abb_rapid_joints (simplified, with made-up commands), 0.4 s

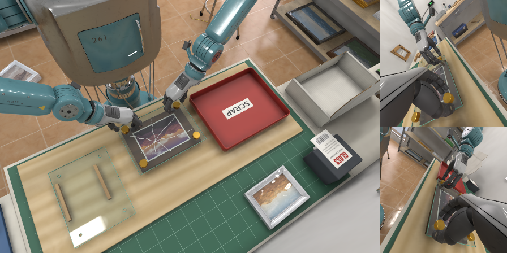R joints 128 38 -139 127 74 -17 25, 396 -97 69, 0 0 -100, 36 93 0, 34, tips 15 22 124, 24 72 125, 7 72 126. L joints 129 34 -141 124 100 -14 -5, 397 91 69, 1 1 -100, -23 97 1, 34, tips 15 -22 124, 24 -71 126, 7 -71 125. Torso joints 287. Base. Camera 770 -130 768, -35 28 -89, 51 86 6
T_ROB_R: MoveAbsJ [128.0,37.9,-139.4,127.0,74.4,-17.2,24.8], v10, fine, tool0;
T_ROB_R: g_MoveTo 34.4;
T_ROB_R: Set_thumb [15.2,22.3,124.2];
T_ROB_R: Set_index [23.8,71.6,125.4];
T_ROB_R: Set_middle [6.6,71.8,125.6];
T_ROB_L: MoveAbsJ [129.2,34.5,-141.4,123.6,99.8,-13.5,-5.0], v10, fine, tool0;
T_ROB_L: g_MoveTo 34.2;
T_ROB_L: Set_thumb [14.6,-22.2,124.2];
T_ROB_L: Set_index [23.6,-71.4,125.8];
T_ROB_L: Set_middle [6.7,-71.4,125.3];
Set_torso [287.5];
Set_base [0.0,0.0,0.0];

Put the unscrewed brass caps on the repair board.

T_ROB_R: MoveAbsJ [111.8,44.4,-119.7,135.9,45.4,-50.1,69.7], v200, fine, tool0;
T_ROB_R: g_MoveTo 34.9;
T_ROB_R: Set_thumb [15.3,22.4,124.2];
T_ROB_R: Set_index [24.0,72.2,125.2];
T_ROB_R: Set_middle [6.6,71.9,125.5];
T_ROB_L: MoveAbsJ [106.0,41.5,-112.0,110.3,120.9,-47.1,-55.7], v300, fine, tool0;
T_ROB_L: g_MoveTo 34.4;
T_ROB_L: Set_thumb [14.7,-21.9,124.2];
T_ROB_L: Set_index [23.6,-71.3,125.8];
T_ROB_L: Set_middle [6.6,-71.5,125.3];
Set_base [-0.1,0.1,0.0];
